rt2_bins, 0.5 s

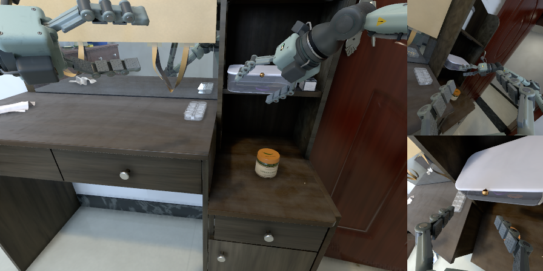R 709 -56 868, 59 51 -63, 12 -82 -55, 96. L 499 165 989, 63 -78 -1, -56 -46 69, 96. Camera 158 12 1014, 87 11 -48, 13 -99 0

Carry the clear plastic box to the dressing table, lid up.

0 135 65 131 199 135 127 44 205 93 92 87 173 115 44
